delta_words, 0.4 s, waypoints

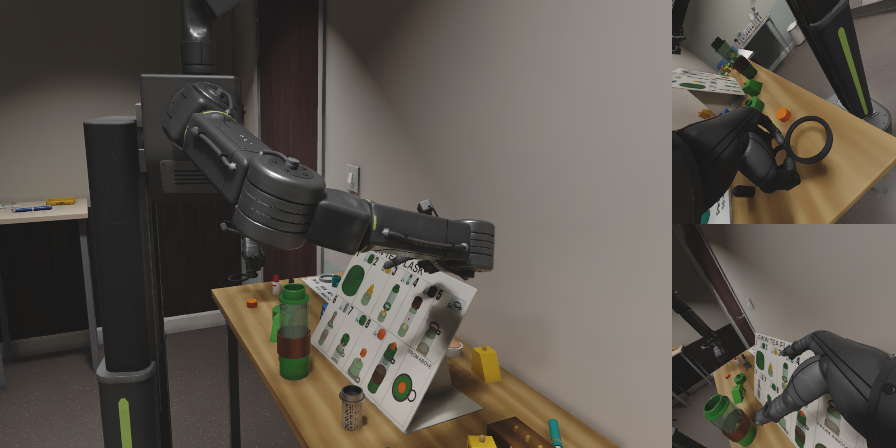R 123 287 920, -70 49 52, 58 -2 81, 78, tips 13 -7 104, 19 81 107, 5 86 105, -8 34 55, -18 33 50. L -245 538 1514, 0 100 0, -27 0 96, 12, tips 14 -21 91, 15 -55 92, 6 -38 53, -9 -35 47, -18 -35 43. Base. Camera 586, 0 24 97, 100 -2 0

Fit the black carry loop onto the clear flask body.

R right 0 close 1t500500500i500503499m500500500r500500500l500500500 L up 163 cw 13 close 12t501491497i502509496m500500500r500499500l500500500 B500500500
